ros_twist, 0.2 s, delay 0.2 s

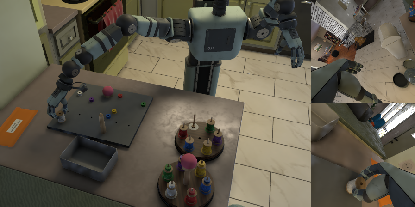R 437 -747 56, 0 0 -100, 62 -79 0, 25, tips 13 21 104, 20 58 105, 5 59 105, -8 34 52. L 446 166 280, 0 0 -100, -96 -29 0, 81, tips 13 10 103, 18 -89 104, 3 -89 105, -11 -90 102. Base. Camera 1383 -436 910, -75 7 -66, 9 100 0

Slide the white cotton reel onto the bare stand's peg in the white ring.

right_twist: {linear: {x: 0.032, y: 0.194, z: 0.106}, angular: {x: -0.02, y: 0.00, z: 0.28}}
right_gripper: {position: 0.010}
right_thumb: {thumb_x: 0.000, thumb_y: 0.000, thumb_z: 0.000}
right_index: {index_x: 0.000, index_y: 0.000, index_z: 0.000}
right_middle: {middle_x: 0.000, middle_y: 0.000, middle_z: 0.000}
right_ring: {ring_x: 0.000, ring_y: 0.000, ring_z: -0.007}
left_twist: {linear: {x: 0.000, y: 0.000, z: 0.000}, angular: {x: 0.00, y: 0.00, z: 0.00}}
left_gripper: {position: 0.081}
left_thumb: {thumb_x: 0.000, thumb_y: 0.000, thumb_z: 0.000}
left_index: {index_x: 0.000, index_y: 0.000, index_z: 0.000}
left_middle: {middle_x: 0.000, middle_y: 0.000, middle_z: 0.000}
left_ring: {ring_x: 0.000, ring_y: 0.000, ring_z: 0.000}
cmd_vel: {linear: {x: 0.000, y: 0.000}, angular: {z: 0.00}}
